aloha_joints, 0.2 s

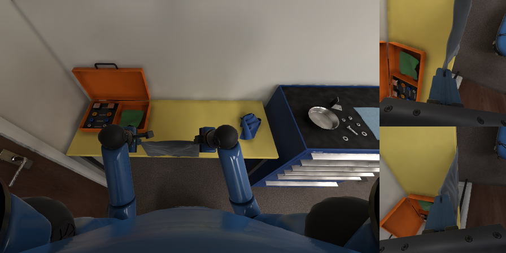R joints -22 -3 135 11 -103 -67, 416 -35 266, 37 34 -86, -92 0 -39, 2. L joints 3 -6 141 1 -112 87, 415 231 267, 39 0 -92, -92 0 -39, 3. Torso joints 774. Base. Head 0 57. Camera 97 0 887, 54 0 -84, 0 -100 0
[0.059, -0.103, 2.458, 0.024, -1.954, 1.526, 0.03, -0.386, -0.060, 2.362, 0.186, -1.801, -1.169, 0.02, 0.774, 0.000, 0.000, 0.000, 0.000, 1.001]

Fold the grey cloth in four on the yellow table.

[0.059, -0.104, 2.460, 0.024, -1.954, 1.526, 0.06, -0.387, -0.061, 2.364, 0.185, -1.800, -1.169, 0.00, 0.774, 0.000, 0.000, 0.000, -0.001, 1.001]
